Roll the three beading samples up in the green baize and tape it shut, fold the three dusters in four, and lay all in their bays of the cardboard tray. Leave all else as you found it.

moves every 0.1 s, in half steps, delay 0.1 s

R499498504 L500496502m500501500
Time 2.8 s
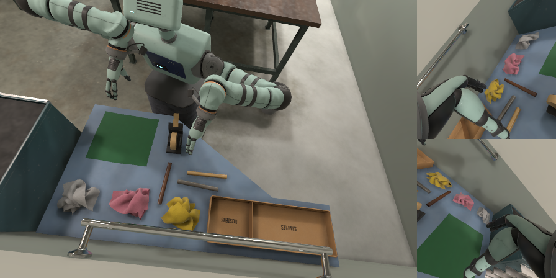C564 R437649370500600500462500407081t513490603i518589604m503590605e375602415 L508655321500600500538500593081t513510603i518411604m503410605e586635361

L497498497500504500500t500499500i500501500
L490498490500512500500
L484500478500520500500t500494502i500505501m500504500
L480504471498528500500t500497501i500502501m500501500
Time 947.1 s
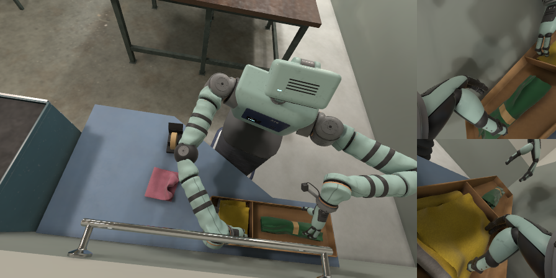C564 R552713245500600500599500488067t512500605i518579605m503579605e501666313 L616684255500600500512500599074t513504604i518418606m504417605e694633288

R498498500t501499499
R498498498
R497498495t501499500m500500501
R497498495m500501500
R497498497
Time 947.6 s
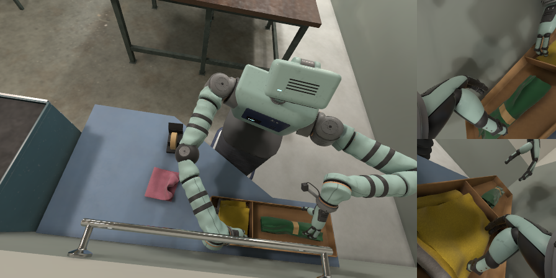C564 R552713244500600500599500488068t513499604i518579605m504579605e503666313 L616684255500600500512500599074t513504604i518418606m504417605e694633288

R498498498i500500501
hold
hold
R497496503
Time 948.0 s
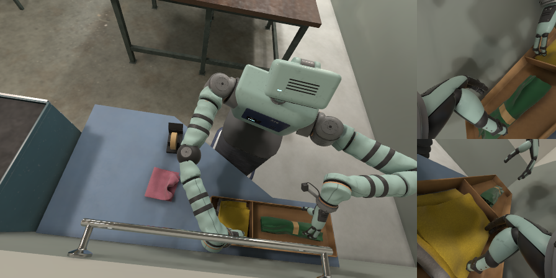C564 R552713243500600500599500488068t513499604i518579606m504580605e504666312 L616684255500600500512500599074t513504604i518418606m504417605e694633288

Rm500499500
Rt499500500i500501499
hold
R499490504t500504500m500498500
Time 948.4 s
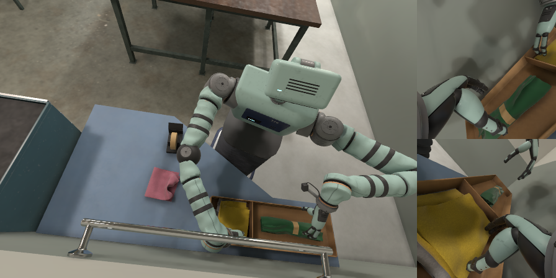C564 R551713243500600500599500488068t513499604i518580606m504580605e504666312 L616684255500600500512500599074t513504604i518418606m504417605e694633288

R499480504t500510501i500496501m500496500
R501470506t500516500i500492501m500494500
R499460512t500514500i500491501m500494500
R490452528t500511499i500492500m500495500e469474510
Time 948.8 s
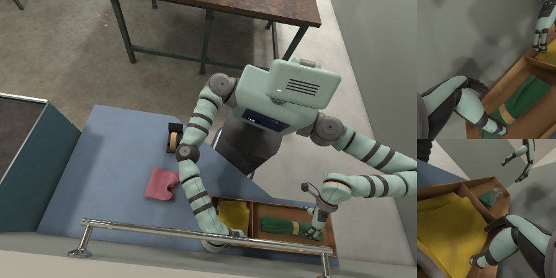C564 R552709244500600500599500488052t513510605i518574606m504575605e503664312 L616684255500600500512500599074t513504604i518418606m504417605e694633288

R482450545t500493500i500503499m500499500
R474458554t500490500i500502499
R467468556t500493500i500500499m500499500
R456476558
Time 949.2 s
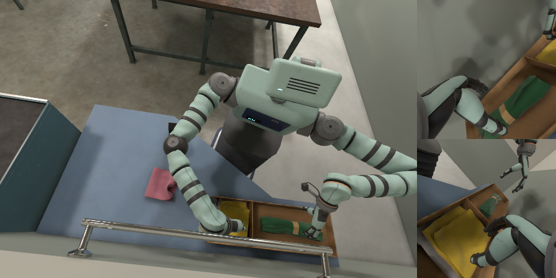C564 R547699253500600499599500488052t513508605i518573605m504573605e492659317 L616684255500600500512500599074t513504604i518418606m504417605e694632288

R450482559t500501500i500498500m500497500
R456488550t500503500i500498500m500499500
R465492535t500508499i500495500m500497500
R481496520t500502500i500498500m500499500
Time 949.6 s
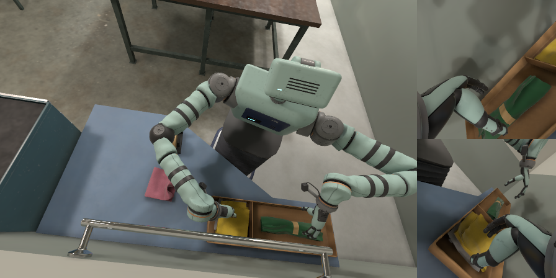C564 R538696264500600499599500488048t513509605i518570605m504570605e479658327 L616684255500600500512500599074t513504604i518418606m504417605e694632288

Rt500498500i500501500
Ri500502500
hold
R502498502t500499500
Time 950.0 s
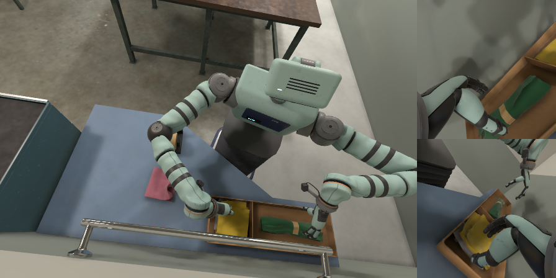C564 R536696265500600500599500488047t513510605i518569605m504569605e477658329 L616684255500600500512500599074t513504604i518418606m504417605e694632288

R514500501502500502500
R531504501501500504500
R548508498501500506500
R556514498500500508500t500502500i500499500
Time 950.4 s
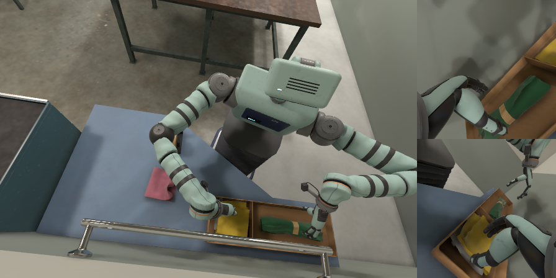C564 R541697265497600501599503488048t513509605i518569605m504569605e479658327 L616684255500600500512500599074t513504604i518418606m504417605e694632288

R555518500500500510500t500501500m500499500
R549520501500500508500
R544526504500500508500
R540528505500500508500e529504480
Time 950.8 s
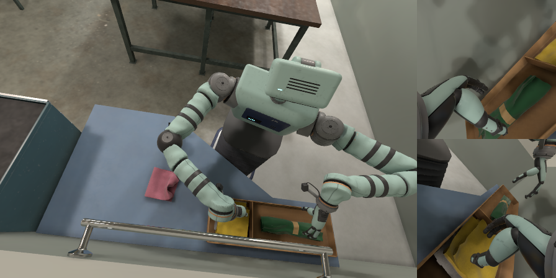C564 R553702264490600502599510488046t513510605i518569605m504569605e486658321 L616684255500600500512500599074t513504604i518418606m504417605e694632288

R528528504
R514524503499500504500
R505520505
R501516504
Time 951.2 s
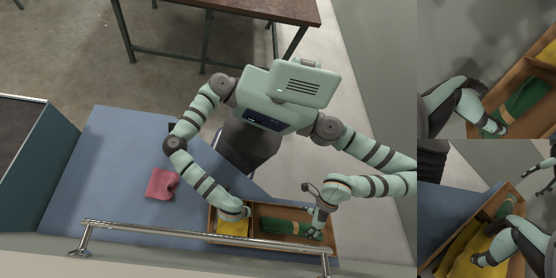C564 R558709265486599502598514488046t513510605i518569605m504568605e491659317 L616684254500600500512500599074t513504604i518418606m504417605e694633288

R499510504
R499504504
hold
hold
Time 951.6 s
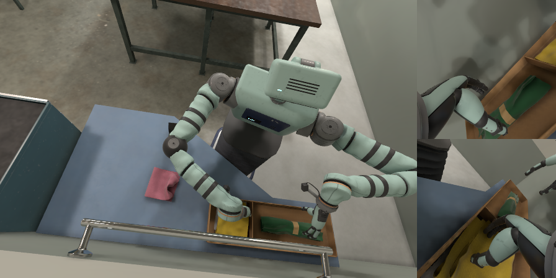C564 R558711265486599502598514488046t513510605i518569605m504568605e491661318 L616684255500600500512500599074t513504604i518418606m504417605e694633288

hold
R499498506
R498498510
R497496512
R499496512
R500498510
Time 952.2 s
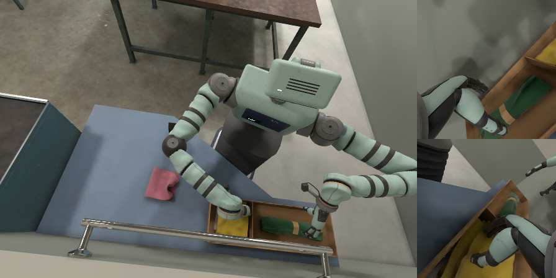C564 R558711266486599501598514488046t513510605i518568605m504568605e490661318 L616684255500600500512500599074t513504604i518418606m504417605e694633288

R500498510
R500498510
R498496510
R498496508
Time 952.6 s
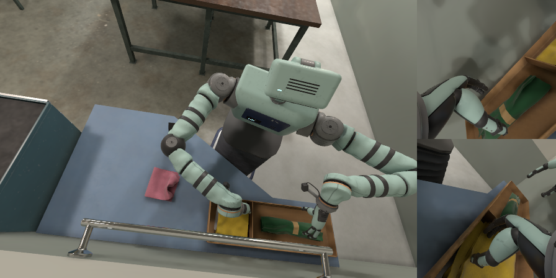C564 R558712268486599501598514488046t513510605i518568605m504568605e489661319 L616684255500600500512500599074t513504604i518418606m504417605e694633288

Ri500501501
hold
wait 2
R500492502
R500486502
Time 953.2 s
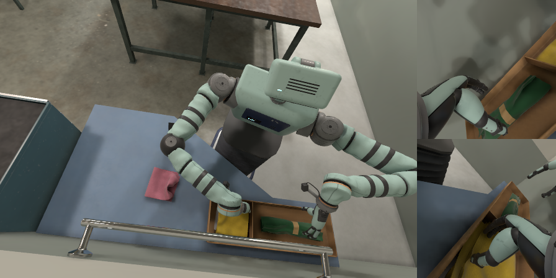C564 R558711269486599502598514488046t513510605i518569606m504568605e489661319 L616684255500600500512500599074t513504604i518418606m504417605e694633288

R499476504i500500499
R497468503i500499499
R487460505499500496500t500504500m500499500
R475456511500500490500t500501500m499500500
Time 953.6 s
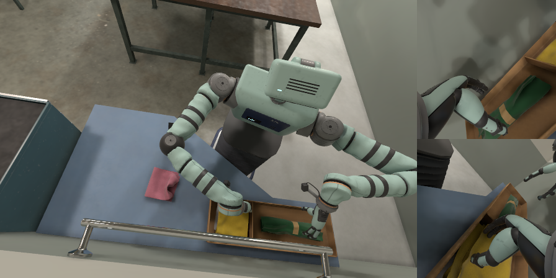C564 R558707269486599501598514488046t513510605i518568605m504568605e488659319 L616684255500600500512500599074t513504604i518418606m504417605e694633288

R462458516501500488500t500504500i500497500m500498500
R451466518498500489500t500501500i500499500m500499500
R442474522498500489500t500499500
R436480523500500490500t500499500
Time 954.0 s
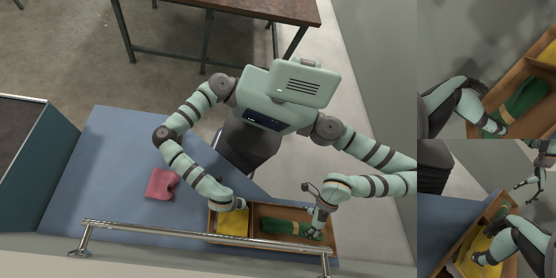C564 R550699271494600500599506488041t513513605i518567605m503567605e480657325 L616684255500600500512500599074t513504604i518418606m504417605e694633288

R443488518501500494500
R458494515501500496500
R477496509
hold
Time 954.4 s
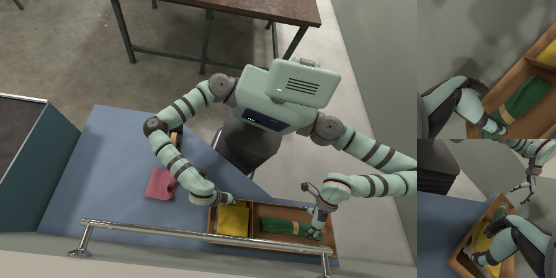C564 R538696275500600500599500488042t513512605i518567605m503567605e472657334 L616684255500600500512500599074t513504604i518418606m504417605e694633288

hold
hold
hold
R482498508t500501500
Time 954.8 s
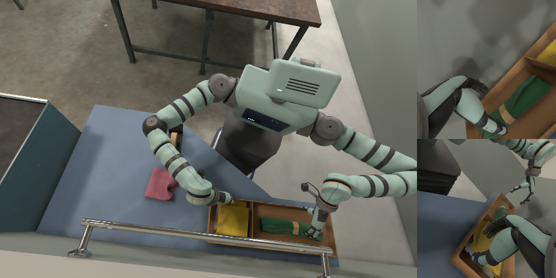C564 R537696275500600500599500488042t513512605i518567605m503567605e472657334 L616684255500600500512500599074t513504604i518418606m504417605e694633288

R462498516
R444498522500502500500t500505500i500497500m500498500
R429498525t500501500i500500501m500499500
R424500526500502500500t500504499i500497500m500498500e471492547
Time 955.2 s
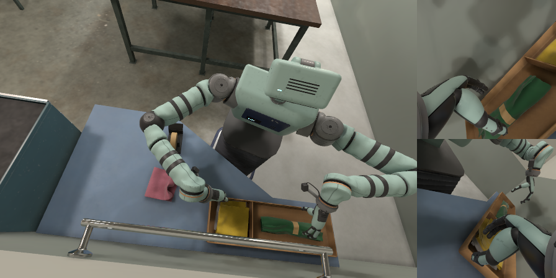C564 R530696278499600500599501487041t513513605i518566605m503567605e468657340 L616684255500600500512500599074t513504604i518418606m504417605e694633288

R424498526500502500500t500499500i500499500e473490547
R424498526500502500500e478494544
R429498523500502500500e483494541
R442498520
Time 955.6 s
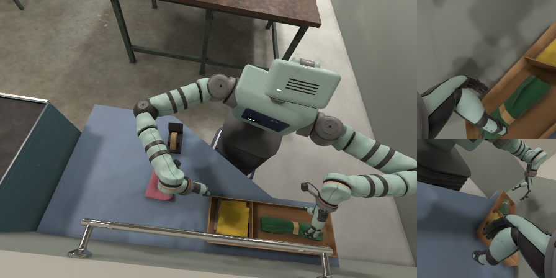C564 R513696284500600500599500485037t513515605i518565605m503565605e461655352 L616684255500600500512500599074t513504604i518418606m504417605e694633288

R462498514
R482498508
R495498503
hold
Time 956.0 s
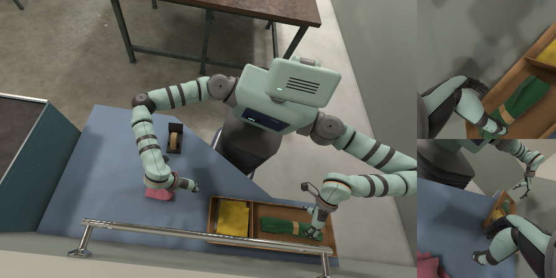C564 R503697287500600500599500485038t513514605i518565605m503565605e459654357 L616684255500600500512500599074t513504604i518418606m504417605e694632288

hold
R502496502500502500500
hold
R491498504
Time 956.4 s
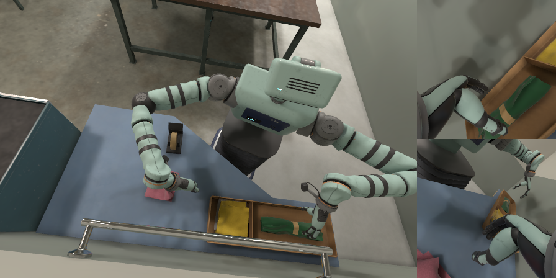C564 R503697287500600500599500484038t513514605i518565605m503565605e459654357 L616684255500600500512500599074t513504604i518418606m504417605e694632288

R476498507
R459498511500502498500
R442498514500504498500
R435498514t500501500i500499500m500499500
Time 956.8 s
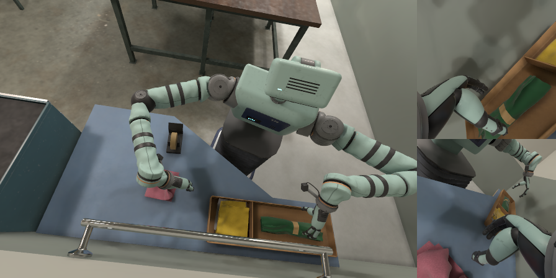C564 R496697288501600500599499483038t513514605i518565605m503565605e458654360 L616684255500600500512500599074t513504604i518418606m504417605e694632288

R437500517498504498500
R439502515
R440504513500504498500
R444506514
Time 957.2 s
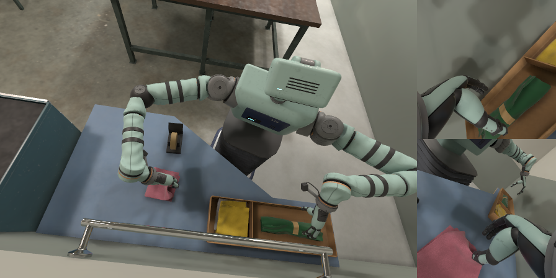C564 R482698291503600499598497480037t513515605i518564605m503564605e457653366 L616683255500600500512500599074t513504604i518418606m504417605e694632288

R444510514500502498500
R446520514498502498500
R449534515498502498500
R459534511498502498500
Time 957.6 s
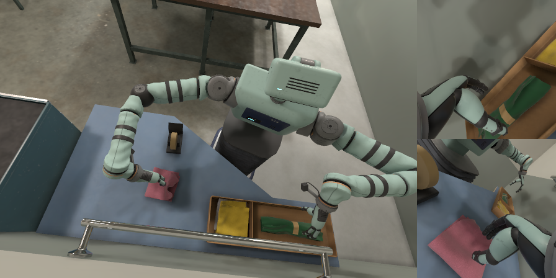C564 R469702294506600499598494479036t513515605i518564605m503564605e456655368 L616684255500600500512500599074t513504604i518418606m504417605e694632288

R470526508
R482516506500502500500
hold
hold
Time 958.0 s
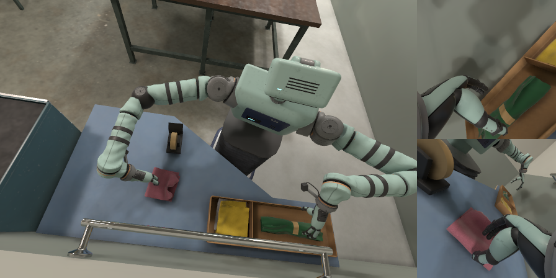C564 R463708296507600499597493477036t513515605i518564605m503564605e457658368 L616684255500600500512500599074t513504604i518418606m504417605e694632288

hold
hold
hold
R504496501
hold
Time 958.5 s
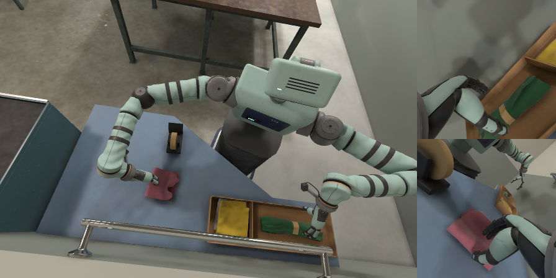C564 R463708296507600499597493477036t513515605i518564605m503564605e456658368 L616684255500600500512500599074t513504604i518418606m504417605e694632288

R502496500
hold
hold
R502504502
R502512502e502504492
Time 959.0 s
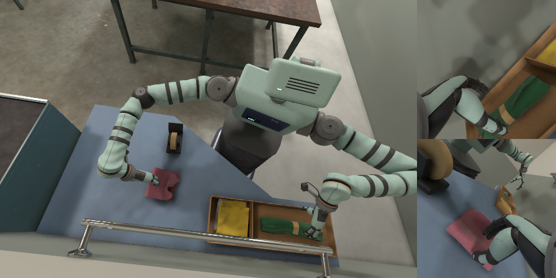C564 R464708295507600498597493477036t513515605i518564605m503564605e457658368 L616683255500600500512500599074t513504604i518418606m504417605e694632288

R500518502e502506490
R500520502
R500518502
R500512502
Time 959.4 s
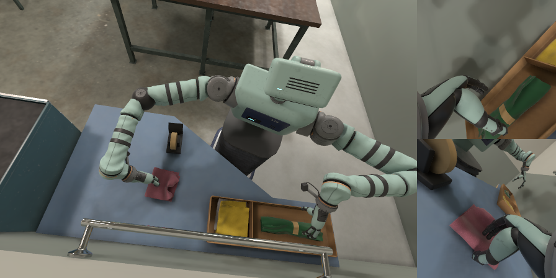C564 R464712295507600499597493477036t513515605i518564605m503564605e457659368 L616684255500600500512500599074t513504604i518418606m504417605e694632288

R502510502
R502508502
R502504502
hold
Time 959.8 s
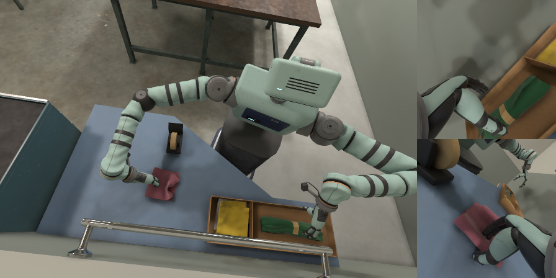C564 R463715295507600499597493477036t513515605i518564605m503564605e457661367 L616683255500600500512500599074t513504604i518418606m504417605e694632288

hold
R502498500
hold
R502500502
hold
hold
hold
R502498502
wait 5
R502500500502500502500
R502500500501500506500t500500499
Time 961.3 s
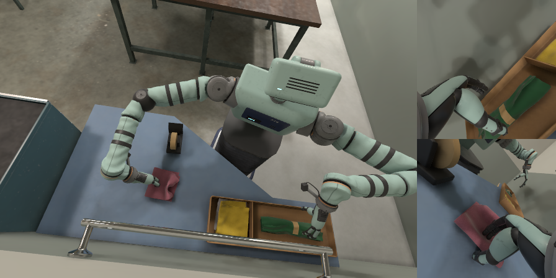C564 R463715295507600499597493477036t513515605i518564605m503564605e457661367 L616684255500600500512500599074t513504604i518418606m504417605e694632288

R502500502500500508500
R502498502501500504500
Rt500500501
Rt500500501
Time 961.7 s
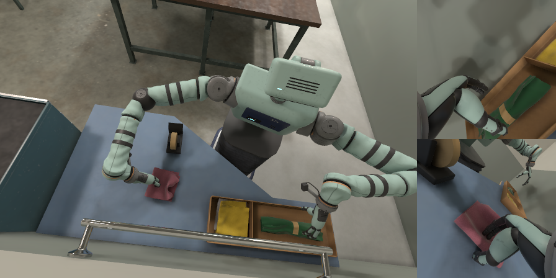C564 R463715295502600499597497477036t513515604i518563605m503564605e457660367 L616683255500600500512500599074t513504604i518418606m504417605e694632288

R502500502t500501500i500499500
R504500501t500506499i500496499m500498499
R506500501t500504500i500496500m500496500
R506498501501500504500t500503500i500498500m500499500
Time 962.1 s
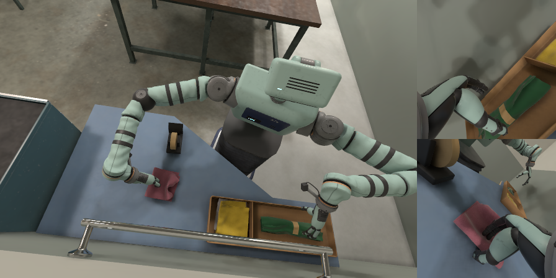C564 R464716295503600499597497477031t513518604i518562605m503562604e457660367 L616683255500600500512500599074t513504604i518418606m504417605e694632288

R506498499501500506500t500500501m500500501
R508498500503500507500t500499500
R510498500502500509500t500504499i500498500m500499500
R510498500502500511500t500502500i500499501
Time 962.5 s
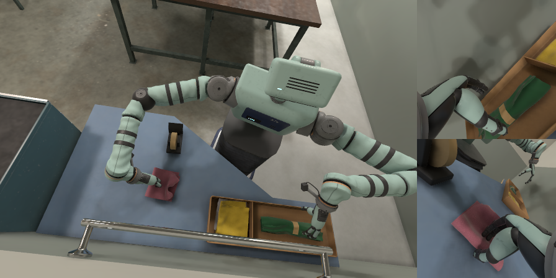C564 R465715295498600501597502477028t513519605i517559605m503560605e457660367 L616683255500600500512500599074t513504604i518418606m504417605e694632288

R508498500502500509500t500504500i500497500m500496500
Rt500501500i500501500m500500501
R504500501500500502500t500506499i500498500m500499501
Rt501510498i500495499m500498500
